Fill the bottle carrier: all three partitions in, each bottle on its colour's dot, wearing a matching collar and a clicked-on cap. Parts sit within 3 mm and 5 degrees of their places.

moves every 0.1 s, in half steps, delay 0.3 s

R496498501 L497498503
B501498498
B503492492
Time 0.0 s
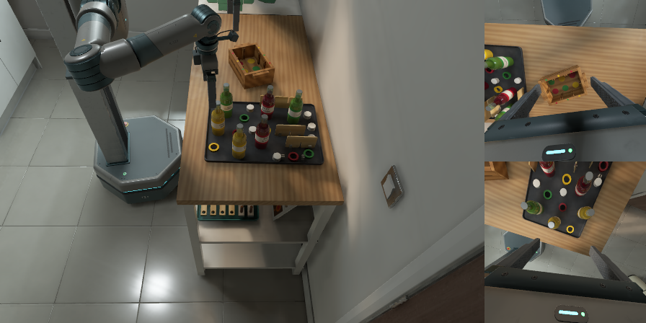C554 R479707467500600500520500402128e406649425 L497710586500600500480500598128e459652662

B505483483
B507474474
B510466466
B512459459
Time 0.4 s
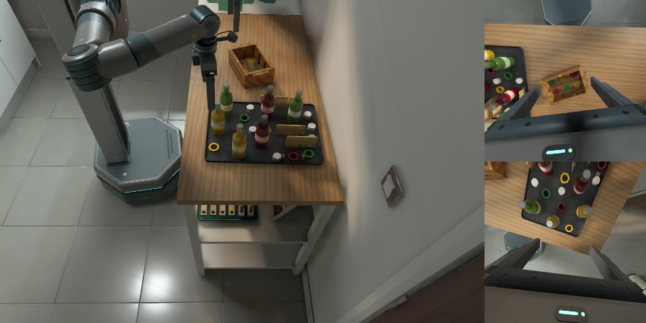C554 R478706460500600500517500401128e404649420 L499710578500600500483500599128e463652656

B513453453
B514448448
B516444444
B516440440
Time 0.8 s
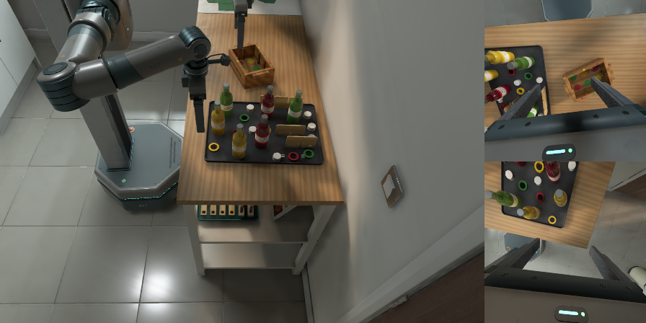C554 R470707426500600500504500400128e392649399 L506710540500600500496500600128e478652626

B516438438
B516438438
B516438438
B516440440
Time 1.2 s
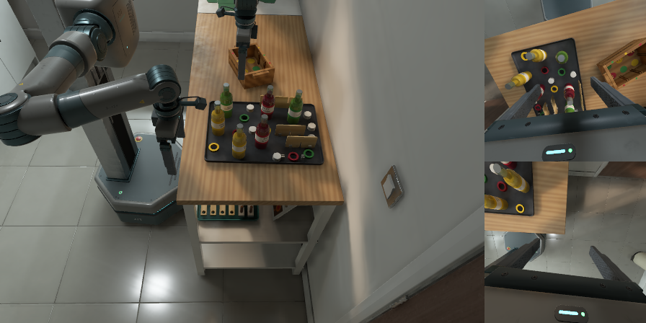C554 R454707388500600500489500401128e371649371 L508710495500600500511500599128e495652579

B516443443
B514448447
B513453452
B512459459
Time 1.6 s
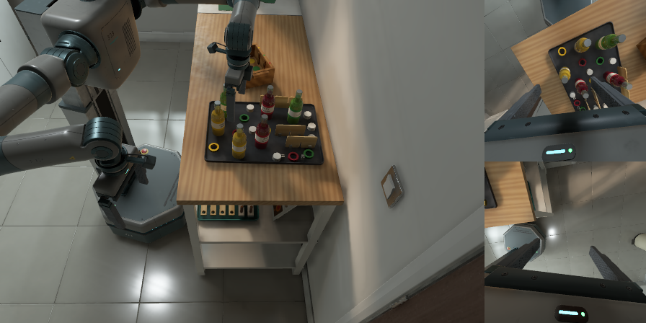C554 R429707348500600501471501404128e344649346 L501710444500600500529500596128e504652529

B510466466
B507474474
B505483482
B503492491
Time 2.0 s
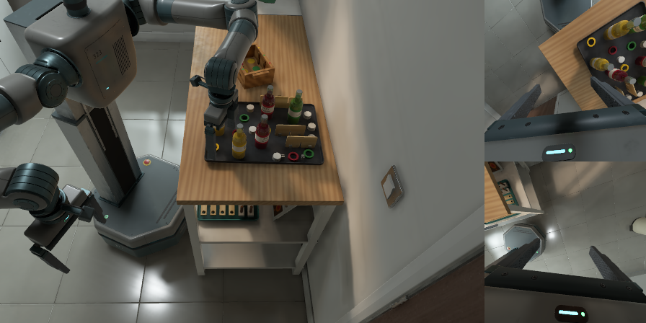C554 R405707321500600501458501409128e323649332 L489710406500600501542499591128e504652494

hold
L501498506
hold
hold
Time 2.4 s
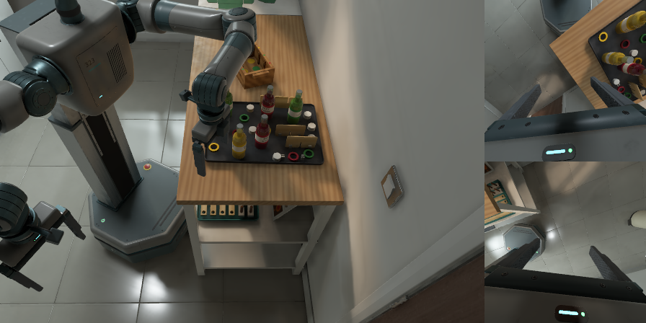C554 R400707318500600500456500410128e317648329 L487710400500600500544500590128e504652484

hold
hold
hold
hold
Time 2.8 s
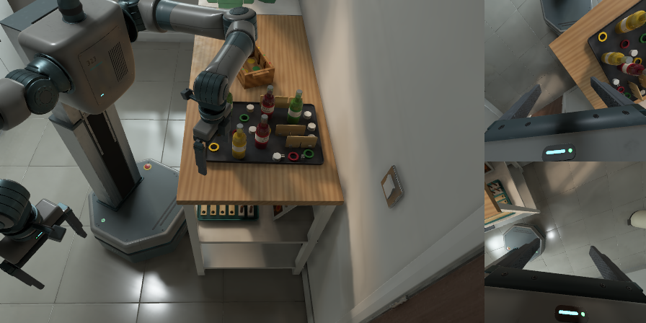C554 R401707318500600500456500410128e317649329 L487710400500600500544500590128e503652484

L510500524500500500460
L521504544500498500460
L536510574500496500460
L547514596498494500460
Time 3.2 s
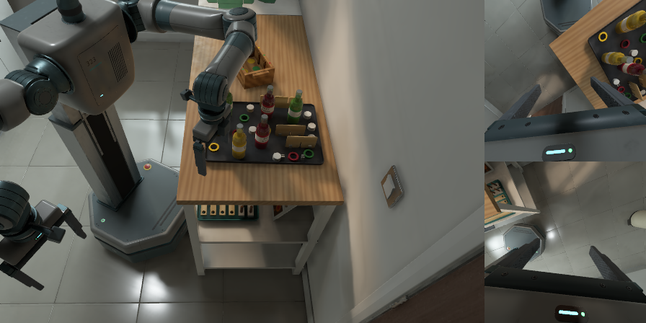C554 R401707318500600500456500410128e317648329 L487710401500600500544500590120e504652484

L556516614498492500460
L562518621500490500462
L562518625500488502500
L562518625502488501500
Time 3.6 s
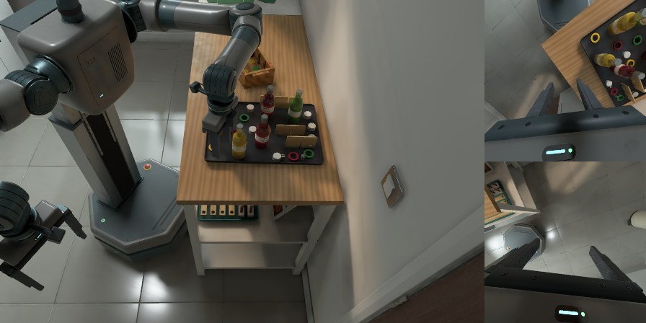C554 R401707318500600500456500410128e317649329 L495712415500600499541501591048e510654499

L562518625502488500500
L562518625502486500500
L565520626500486500500e508514619
L565520626500486500500
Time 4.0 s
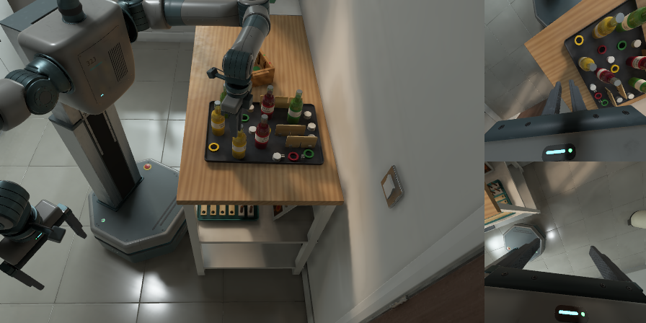C554 R401707318500600500456500410128e317649329 L506715435500600499535501594021e516658520

L563518627500486500500
L563518627502486500500
L563518627502486500500
L564518625502486500500
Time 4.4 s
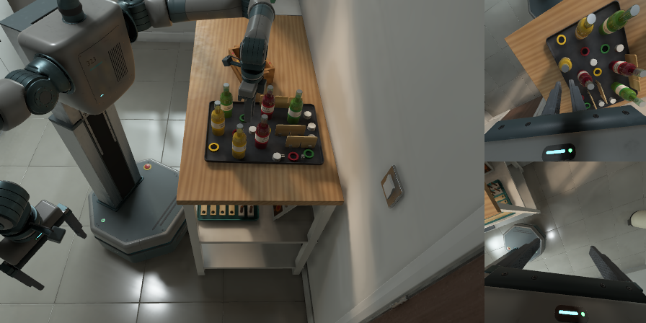C554 R401707318500600500456500410128e317649329 L517719456500600499527501596021e517660541

L562520625500486500500
L562520625500486500500e474512597
L563520627500486500500
L565518626502486500500
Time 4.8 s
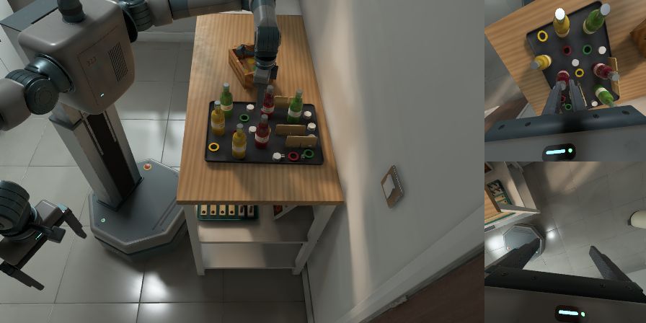C554 R401707318500600500456500410128e317649329 L528722476500600499519501598021e514664560

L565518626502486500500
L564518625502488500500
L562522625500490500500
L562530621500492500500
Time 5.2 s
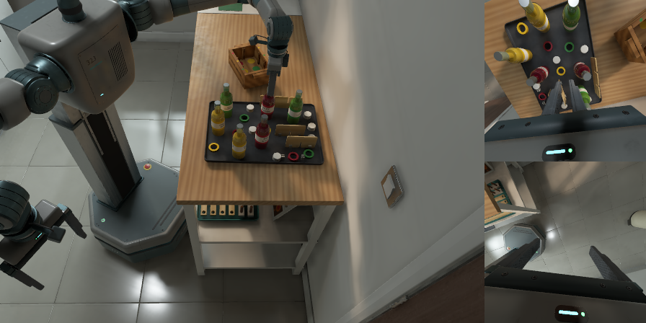C554 R401707318500600500456500410128e317649329 L539726497500600500511500599021e508666576

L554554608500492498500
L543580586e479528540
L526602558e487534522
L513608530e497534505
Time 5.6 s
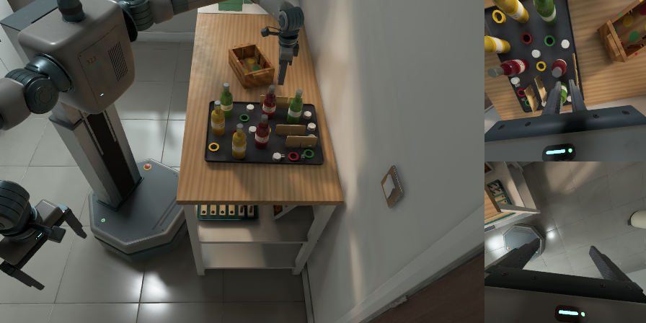C554 R401707318500600500456500410128e317649329 L551732518500600499505501600021e503669588

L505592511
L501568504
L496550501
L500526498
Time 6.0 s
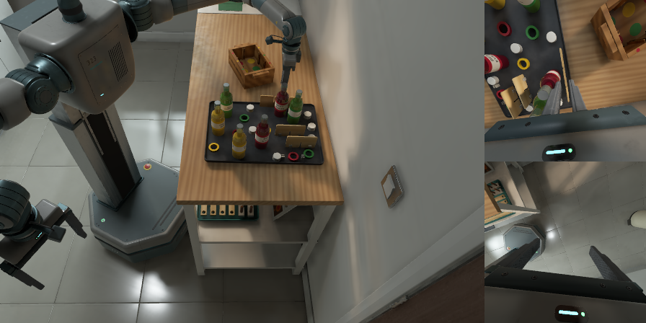C554 R401707318500600500456500410128e317649329 L553747524500600499505501600019e501674591

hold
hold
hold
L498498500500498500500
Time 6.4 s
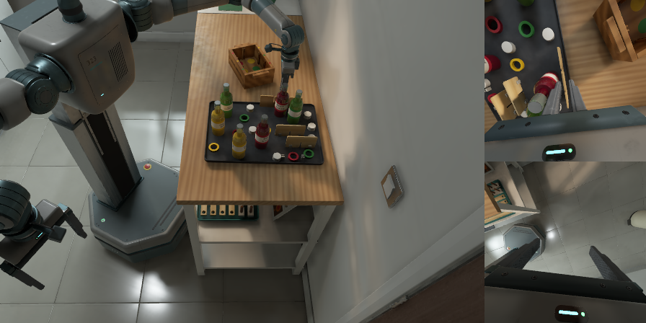C554 R401707318500600500456500410128e317649329 L553753524500600500505500600020e501677591

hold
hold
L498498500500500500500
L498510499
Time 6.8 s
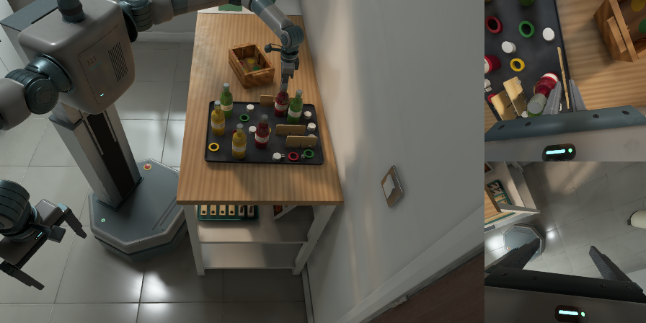C554 R401707318500600500456500410128e317649329 L553753524500600500504500600020e501677591

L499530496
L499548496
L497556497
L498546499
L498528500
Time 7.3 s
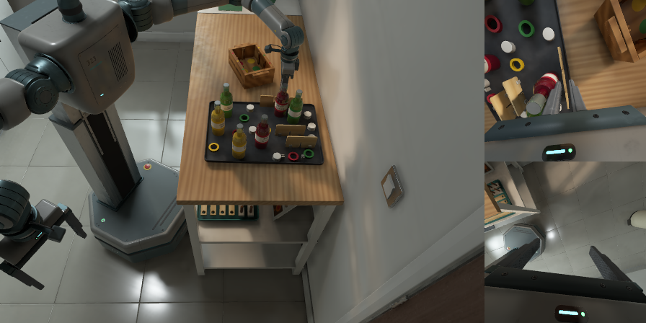C554 R401707318500600500456500410128e317649329 L553757524500600500504500600020e501678590

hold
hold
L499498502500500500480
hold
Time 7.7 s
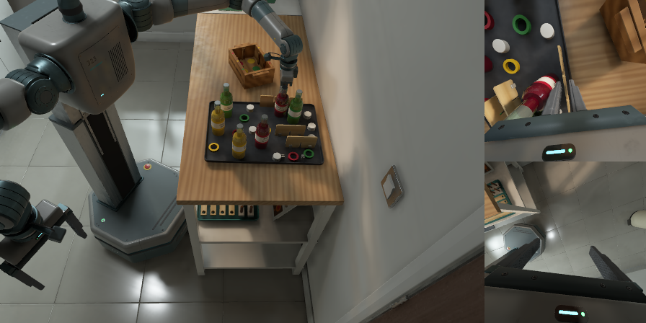C554 R401707318500600500456500410128e317649329 L553763523500600500504500600021e501681589

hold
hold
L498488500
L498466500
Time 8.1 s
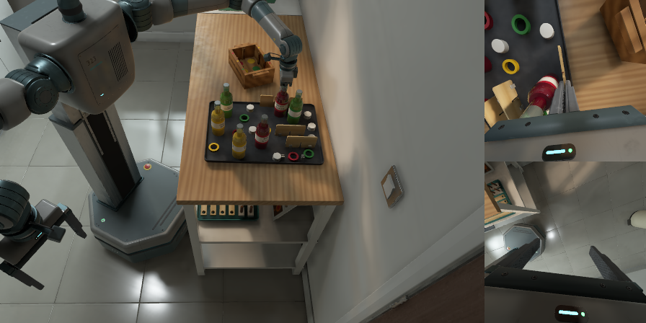C554 R401707318500600500456500410128e317649329 L553763523500600500504500600003e501681589

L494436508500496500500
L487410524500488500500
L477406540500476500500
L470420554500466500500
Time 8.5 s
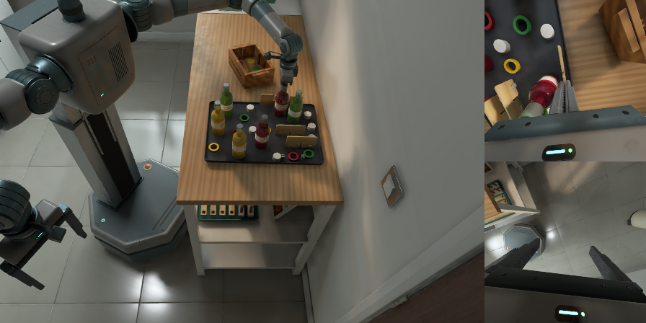C554 R401707318500600500456500410128e317649329 L553759523500600500504500600003e501679590

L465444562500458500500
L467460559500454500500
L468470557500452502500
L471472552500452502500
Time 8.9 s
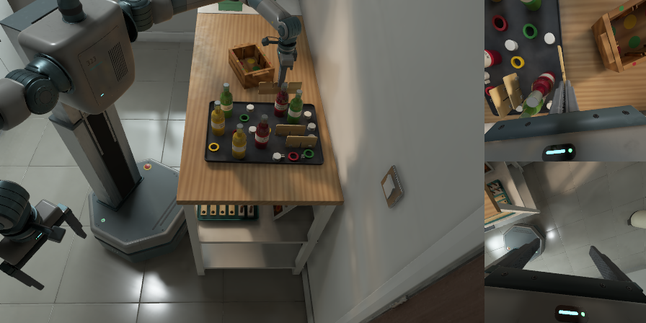C554 R401707318500600500456500410128e317649329 L549745531501600500487500599003e496674598

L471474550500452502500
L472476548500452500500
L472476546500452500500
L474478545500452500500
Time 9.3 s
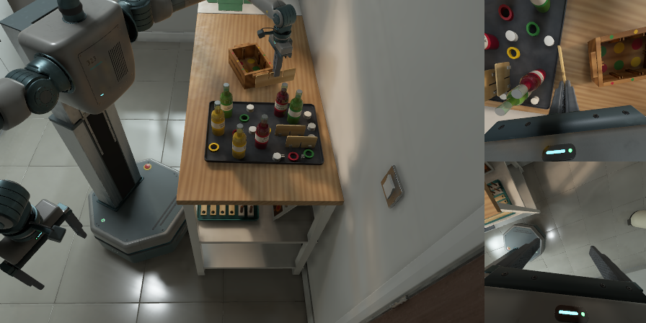C554 R401707318500600500456500410128e317649329 L544740540500600500460500592003e489673606

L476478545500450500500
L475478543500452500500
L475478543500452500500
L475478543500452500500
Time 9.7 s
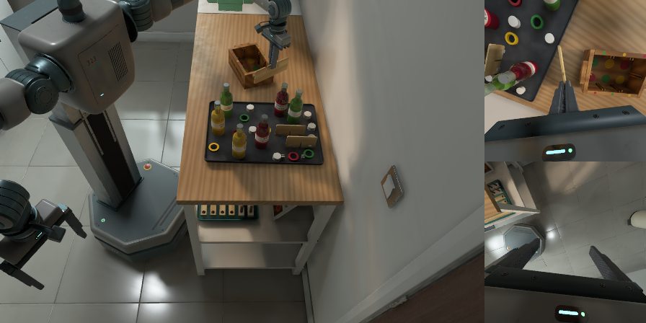C554 R401707318500600500456500410128e317649329 L540737548500600500436500577003e483672612

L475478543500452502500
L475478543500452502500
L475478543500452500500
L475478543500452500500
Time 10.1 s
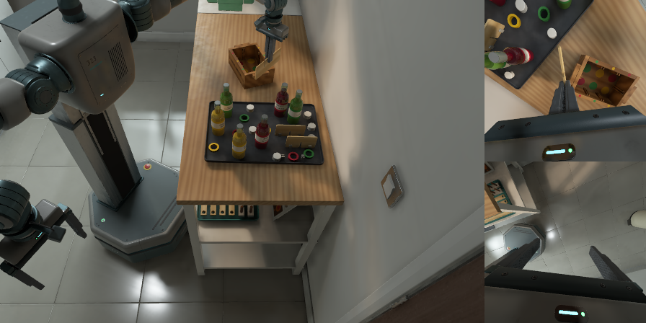C554 R401707318500600500456500410128e317649329 L536733555500600500417500556003e478672617

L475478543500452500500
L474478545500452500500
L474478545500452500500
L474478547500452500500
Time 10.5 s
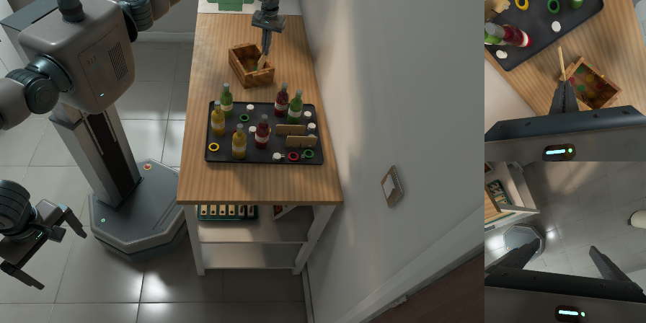C554 R401707318500600500456500410128e317649329 L532730562500600500405500530003e472671621

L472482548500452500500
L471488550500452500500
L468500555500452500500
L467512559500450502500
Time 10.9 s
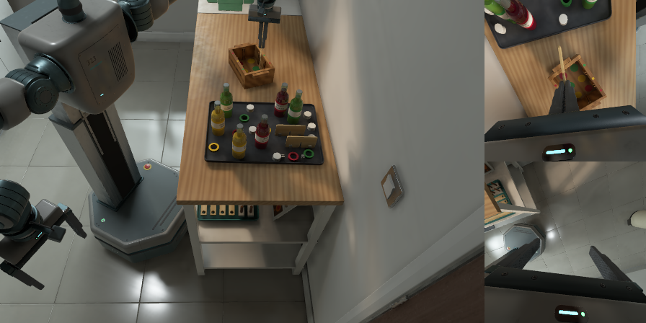C554 R401707318500600500456500410128e317649329 L528726570500600500400500499003e465671625

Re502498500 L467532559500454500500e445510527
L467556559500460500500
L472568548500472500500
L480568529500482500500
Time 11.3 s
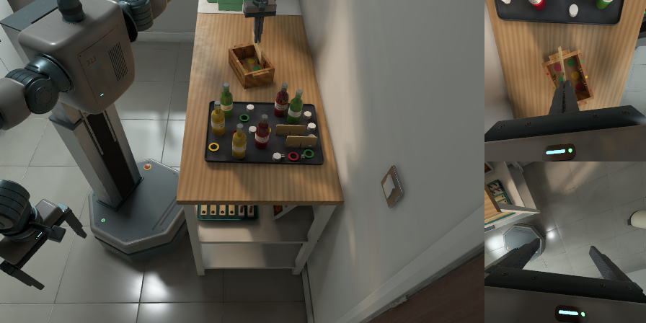C554 R401707318500600500456500410128e317649329 L523728579500600500403500474003e456671630

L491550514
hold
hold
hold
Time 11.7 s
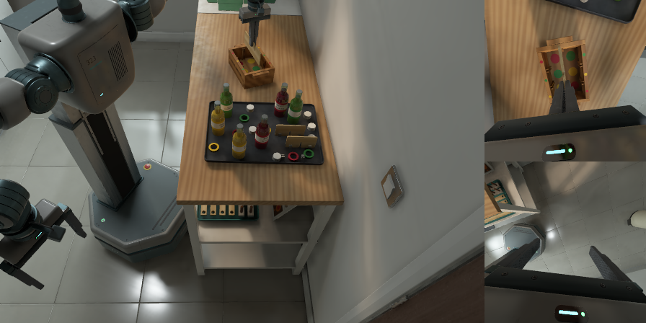C554 R401707318500600500456500410128e317649329 L520740585500600500408500462003e450672633

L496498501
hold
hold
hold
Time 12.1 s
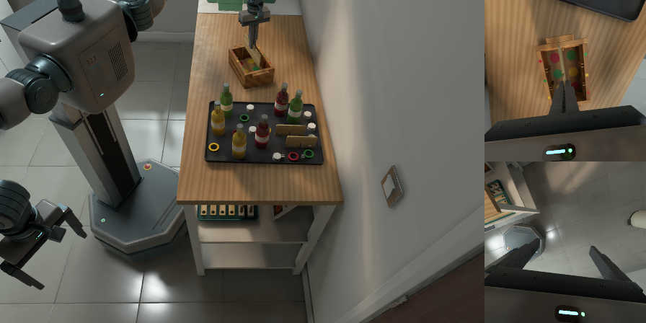C554 R401707318500600500456500410128e317649329 L520740585500600500408500462003e450672633

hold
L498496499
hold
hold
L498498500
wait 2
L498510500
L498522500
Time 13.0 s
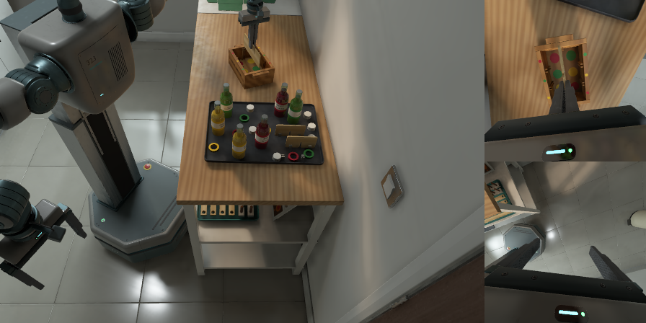C554 R401707318500600500456500410128e317649329 L520740585500600500408500462003e450672633

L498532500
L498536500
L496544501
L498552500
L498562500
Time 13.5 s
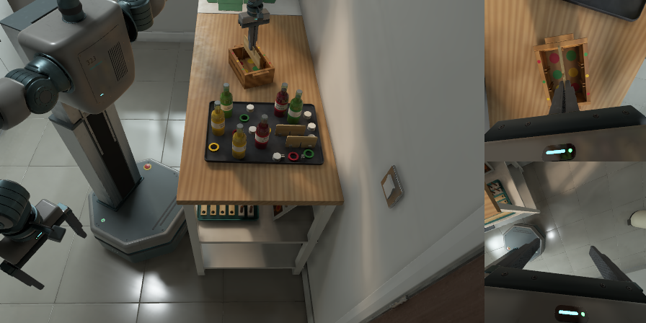C554 R401707318500600500456500410128e317649329 L520745585500600500408500462003e450672633

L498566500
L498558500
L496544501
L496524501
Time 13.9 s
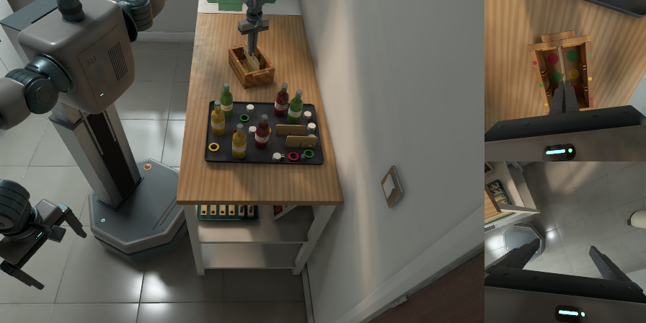C554 R401707318500600500456500410128e317649329 L520755585500600500408500462003e451672632

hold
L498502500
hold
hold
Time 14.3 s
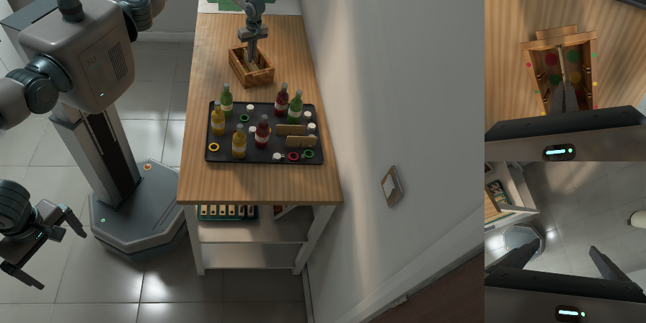C554 R401706318500600500456500410128e317649329 L519761585500600500408500462003e452672632

L498500500500500500511
hold
hold
hold
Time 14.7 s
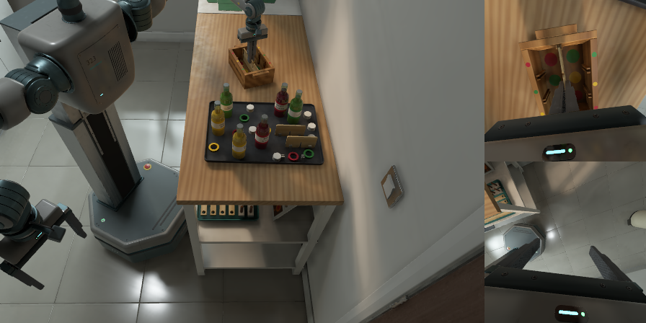C554 R401707318500600500456500410128e317649329 L519761585500600500408500462014e452672632

L498486500
L498464500
L503436493500498500506
L508412480500496500500
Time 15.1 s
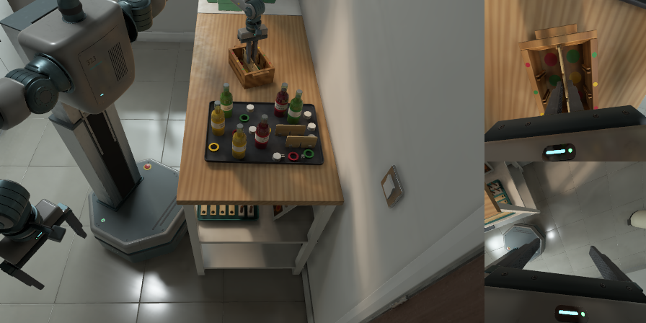C554 R401707318500600500456500410128e317649329 L519761585500600500408500462014e452672632

L518404453500492500500
L527414424500486500500
L537434397500480500500
L544452381500474502500
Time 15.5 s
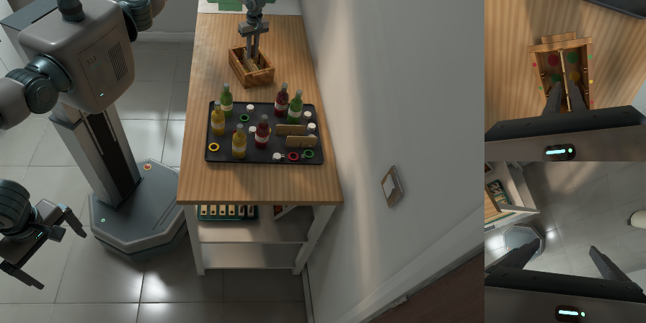C554 R401706318500600500456500410128e317649329 L521748582500600500409500460020e452672632

L546462374500468502500
Re502500500 L546466372500464500500e610492427
L546468372500462500500
L546468372500460498500
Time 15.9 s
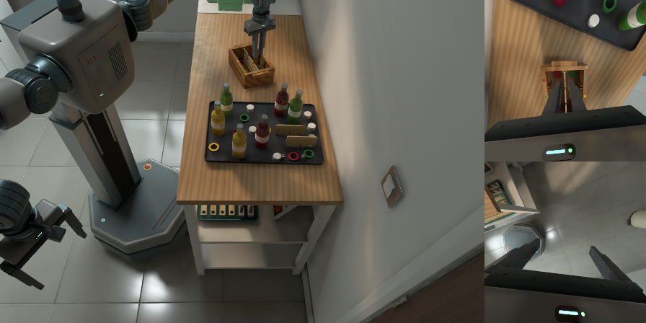C554 R401707318500600500456500410128e317648329 L528739563500600500415500447020e468672624

L546468372500458500500
L546468372500456500500
L546468372500454500500
L546470372500454498500
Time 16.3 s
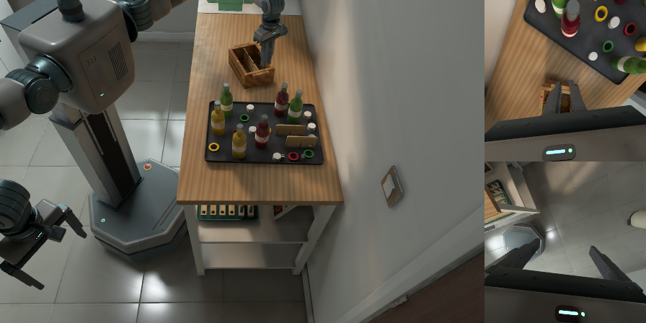C554 R401707318500600500456500410128e317649329 L536734542500600500429500429020e485670610

L548478372500454498500e578480387
L548488372500456498500
L548506372500456498500
L545526376500458498500
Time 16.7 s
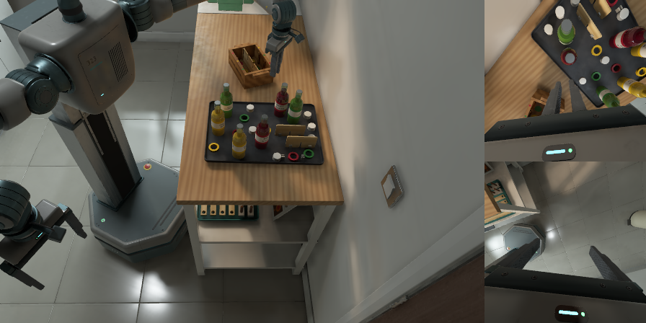C554 R401707318500600500456500410128e317649329 L544729520499600500451500413020e500668592

L542548381500462498500
L543562385500464498500
L543568387500468498500
L541570387500470498500
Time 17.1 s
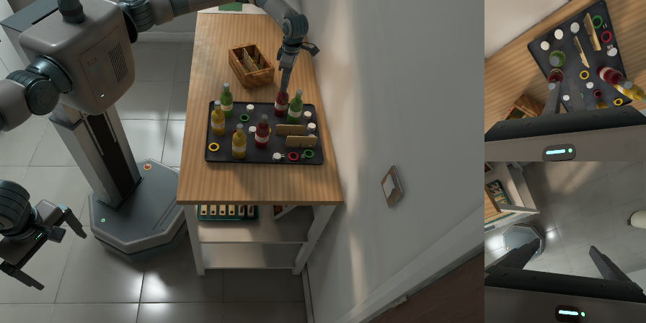C554 R401707318500600500456500410128e317649329 L552732499499600501473500404020e510668572

L540568392500474498500
L538566401500478498500
L532558416497482497500
R497498503 L524546437497488497500
